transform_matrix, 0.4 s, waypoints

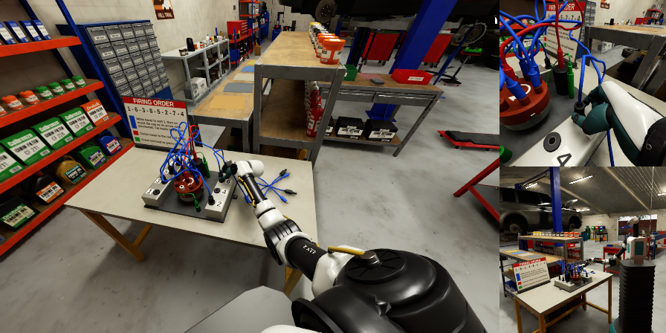R 658 -229 103, 25 53 -81, 96 -25 14, 4, tips 25 35 123, 15 64 125, 6 45 63, -10 43 56, -22 42 51. Base. Head -30 42. Camera 62 -45 725, 64 -37 -67, -50 -87 0
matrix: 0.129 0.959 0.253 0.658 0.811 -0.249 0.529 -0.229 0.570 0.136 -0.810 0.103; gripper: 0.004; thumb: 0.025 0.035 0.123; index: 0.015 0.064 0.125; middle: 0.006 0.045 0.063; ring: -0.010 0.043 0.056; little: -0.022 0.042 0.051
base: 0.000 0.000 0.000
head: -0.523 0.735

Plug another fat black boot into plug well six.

matrix: 0.133 0.962 0.240 0.658 0.812 -0.245 0.530 -0.228 0.568 0.124 -0.813 0.102; gripper: 0.000; thumb: 0.022 0.056 0.115; index: 0.019 0.040 0.116; ring: -0.011 0.042 0.056; little: -0.022 0.042 0.050
